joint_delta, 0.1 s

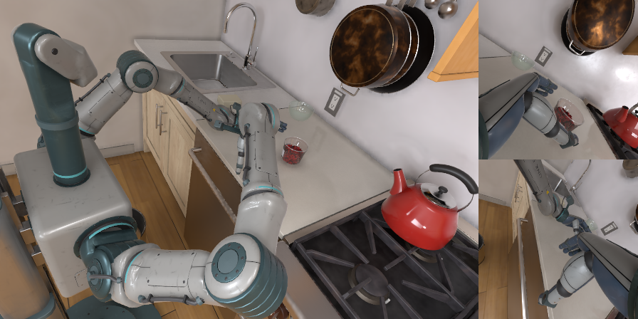R joints 154 48 56 110 -35 -68 30, 470 -77 1041, 0 1 -100, 74 67 0, 93, tips 15 -10 122, 21 103 119, 4 105 123, -13 105 119, -28 101 98. L joints 140 -2 6 88 -58 48 97, 719 11 1006, 32 -92 -20, -94 -30 -12, 93, tips 15 10 122, 21 -103 119, 4 -105 123, -12 -106 120, -28 -101 98. Torso joints 648. Camera -6 -510 1539, 58 53 -62, 77 -61 19

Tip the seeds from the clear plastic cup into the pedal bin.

R500501500501500500500500 L473486502443493422555500t500500500i500500500m500500500r500500500l500500500
